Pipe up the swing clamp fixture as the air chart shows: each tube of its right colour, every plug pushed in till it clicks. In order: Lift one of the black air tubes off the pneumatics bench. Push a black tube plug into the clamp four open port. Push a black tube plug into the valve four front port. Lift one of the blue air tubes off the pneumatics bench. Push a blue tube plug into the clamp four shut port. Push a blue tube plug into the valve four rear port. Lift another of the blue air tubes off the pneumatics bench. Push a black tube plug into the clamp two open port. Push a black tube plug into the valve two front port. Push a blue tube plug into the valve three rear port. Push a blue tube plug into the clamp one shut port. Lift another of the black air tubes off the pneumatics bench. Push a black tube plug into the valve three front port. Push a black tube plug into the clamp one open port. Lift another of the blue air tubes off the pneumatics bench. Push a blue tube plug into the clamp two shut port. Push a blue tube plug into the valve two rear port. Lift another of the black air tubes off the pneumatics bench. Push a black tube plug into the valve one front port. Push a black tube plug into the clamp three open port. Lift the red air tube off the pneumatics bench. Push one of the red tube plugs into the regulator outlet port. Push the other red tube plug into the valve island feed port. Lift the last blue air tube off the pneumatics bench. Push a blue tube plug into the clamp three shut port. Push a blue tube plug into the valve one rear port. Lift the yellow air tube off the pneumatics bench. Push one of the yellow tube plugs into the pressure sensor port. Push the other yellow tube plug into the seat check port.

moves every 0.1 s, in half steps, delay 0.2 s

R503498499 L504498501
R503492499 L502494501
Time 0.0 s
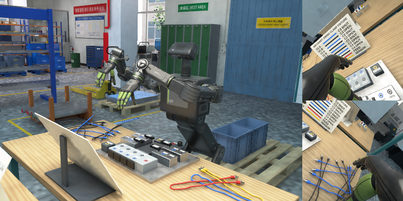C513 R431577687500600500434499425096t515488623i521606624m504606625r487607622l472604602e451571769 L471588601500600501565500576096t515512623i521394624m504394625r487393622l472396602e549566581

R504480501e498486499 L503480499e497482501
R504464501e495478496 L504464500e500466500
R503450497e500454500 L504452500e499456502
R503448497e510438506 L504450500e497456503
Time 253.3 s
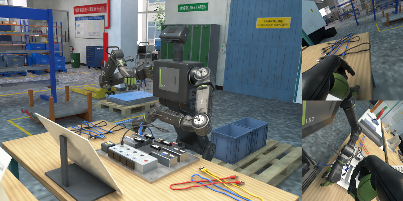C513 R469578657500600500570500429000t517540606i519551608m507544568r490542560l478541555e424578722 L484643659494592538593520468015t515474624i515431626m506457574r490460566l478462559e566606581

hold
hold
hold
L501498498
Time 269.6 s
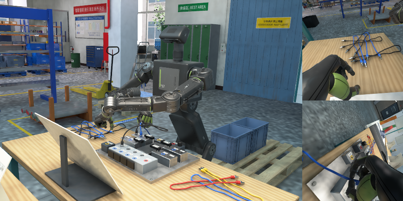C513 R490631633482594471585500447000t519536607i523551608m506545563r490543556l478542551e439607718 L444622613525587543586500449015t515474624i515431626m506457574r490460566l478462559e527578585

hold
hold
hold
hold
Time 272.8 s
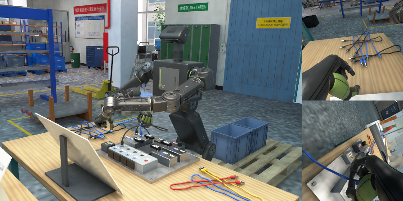C513 R490631633482594471585500447000t519536607i523551608m506545563r490543556l478542551e439607718 L444622613525587543586500449015t515474624i515431626m506457574r490460566l478462559e527578585

hold
hold
Rt499503498i497498497m500499503r500499502l500499501
Rt499495500i496508499m500499506r500499503l501498505
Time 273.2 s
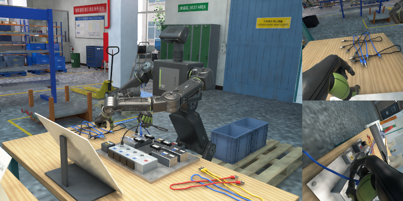C513 R490631633482594471585500447000t519536607i523551608m506545563r490543556l478542551e439607718 L444622613525587543586500449015t515474624i515431626m506457574r490460566l478462559e527578585

Rt498490501i496516499m500498508r500498508l500499506
Rt499489501i497516500m500499508r500499505l501499507
Rt499493500i498510500m500500506
Ri499503500r500500502
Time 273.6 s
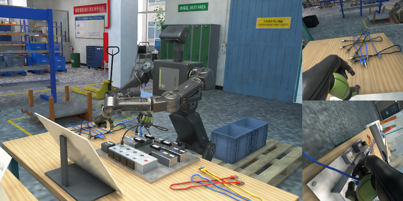C513 R490631633482594471585500447014t517526607i518568608m506543572r490541563l478540558e439607718 L444622613525587543586500449015t515474624i515431626m506457574r490460566l478462559e527578585

hold
Rm500501501r500500502
hold
Rr500499501
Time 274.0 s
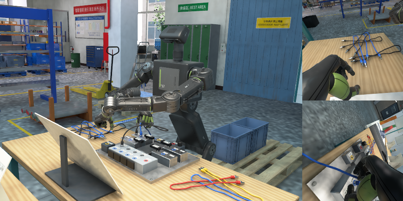C513 R490631633482594471585500447017t517525606i517569607m506543574r490541564l479539559e439607718 L444622613525587543586500449015t515474624i515431626m506457574r490460566l478462559e527578585

Rr500499501
Rr499499502
hold
hold
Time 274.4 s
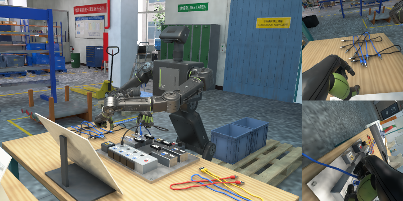C513 R490631633482594471585500447017t517525606i517569607m506544575r490540566l479539559e439607718 L444622613525587543586500449015t515474624i515431626m506457574r490460566l478462559e527578585

hold
hold
hold
hold
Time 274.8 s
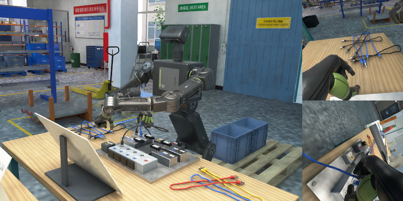C513 R490631633482594471585500447017t517525606i517569607m506544575r490540566l479539559e439607718 L444622613525587543586500449015t515474624i515431626m506457574r490460566l478462559e527578585

Rr501501500
hold
hold
hold
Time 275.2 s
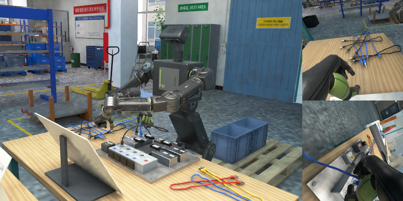C513 R490631633482594471585500447017t517525606i517569607m506544575r490540566l479539559e439607718 L444622614525587543586500449015t515474624i515431626m506457574r490460566l478462559e527578585

R506500496497490501500
R511500494495482502500
R513500494495480502500r499500500
R512500496495478502500
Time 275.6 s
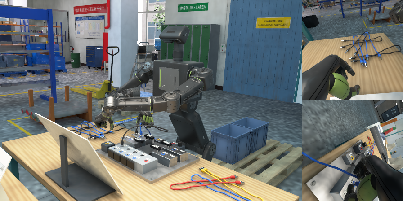C513 R491632632483593468588500452017t517525606i517569607m506544575r491540566l479539559e439606717 L444622614525587543586500449015t515474624i515431626m506457574r490460566l478462559e527578585

R511500494495478502500
R510500495495480502500m500499499
R508498497495488502500
R504498500
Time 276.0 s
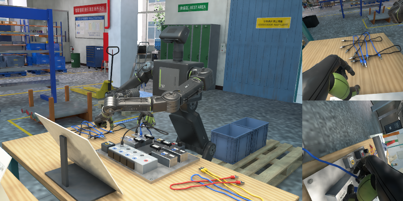C513 R493632631487592462594500467017t517525606i517569607m506544574r490540566l479539559e438605715 L444622613525587543586500449015t515474624i515431626m506457574r490460566l478462559e527578585

hold
hold
Rm500501501
hold
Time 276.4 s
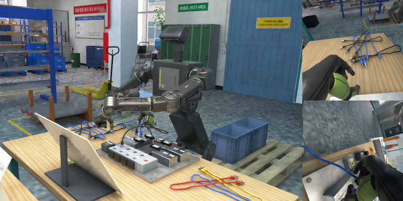C513 R494632631487591461595500468016t517525606i517569607m506543573r490540566l479539559e438605715 L444622614525587543586500449015t515474624i515431626m506457574r490460566l478462559e527578585

hold
Rm499500501
hold
hold
